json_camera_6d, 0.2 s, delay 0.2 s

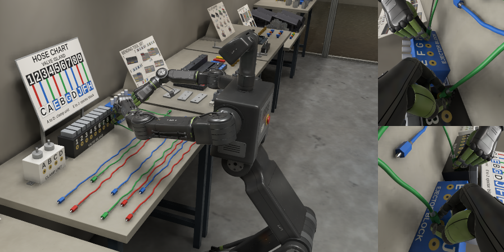R -284 -99 2292, -63 59 51, -37 35 -86, 2, tips 18 34 124, 16 58 125, 7 45 62, -10 43 55, -22 42 51. L -357 -20 2118, -61 59 52, -31 43 -85, 0, tips 11 -37 123, 16 -58 125, 7 -45 62, -10 -43 56, -22 -42 51. Base. Camera 1804, 5 -90 -43
{"right": {"position": [-0.284, -0.099, 2.292], "rotation": [0.684, 0.729, -0.002, -0.373, 0.348, -0.860], "gripper": 0.002, "thumb": [0.018, 0.034, 0.124], "index": [0.016, 0.058, 0.125], "middle": [0.007, 0.045, 0.062], "ring": [-0.010, 0.043, 0.055], "little": [-0.022, 0.042, 0.051]}, "left": {"position": [-0.357, -0.020, 2.118], "rotation": [0.726, 0.683, 0.080, -0.311, 0.430, -0.848], "gripper": 0.000, "thumb": [0.011, -0.037, 0.123], "index": [0.016, -0.058, 0.125], "middle": [0.007, -0.045, 0.062], "ring": [-0.010, -0.043, 0.056], "little": [-0.022, -0.042, 0.051]}, "base": [0.000, 0.000, 0.000]}

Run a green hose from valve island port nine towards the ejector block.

{"right": {"position": [-0.291, -0.102, 2.294], "rotation": [0.685, 0.729, -0.003, -0.373, 0.348, -0.860], "gripper": 0.000, "thumb": [0.020, 0.047, 0.120], "index": [0.018, 0.047, 0.121], "middle": [0.006, 0.045, 0.063], "ring": [-0.011, 0.044, 0.055], "little": [-0.022, 0.042, 0.051]}, "left": {"position": [-0.363, -0.023, 2.120], "rotation": [0.727, 0.682, 0.079, -0.311, 0.430, -0.848], "gripper": 0.000, "thumb": [0.019, -0.056, 0.116], "index": [0.019, -0.038, 0.116], "middle": [0.007, -0.045, 0.063], "ring": [-0.011, -0.044, 0.056], "little": [-0.021, -0.041, 0.051]}, "base": [0.000, 0.000, 0.000]}
